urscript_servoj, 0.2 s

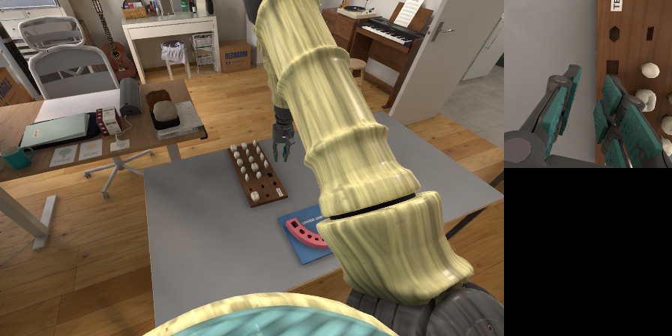R joints 121 9 -26 93 34 -34 -22, 723 -531 124, -1 1 -100, 48 88 0, 27. Torso joints 740. Base. Head -30 45. Camera 121 -42 811, 61 -35 -71, -50 -87 0
servoj([2.1043, 0.1567, -0.4617, 1.6264, 0.5938, -0.6000, -0.3906])
rq_move(194)
set_torso([0.740])
set_base([0.000, 0.000, 0.0000])
set_head([-0.5228, 0.7844])

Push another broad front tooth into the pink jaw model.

servoj([2.0574, 0.1370, -0.4292, 1.5336, 0.5670, -0.6296, -0.4627])
set_base([0.000, 0.000, 0.0001])
set_head([-0.5248, 0.7843])
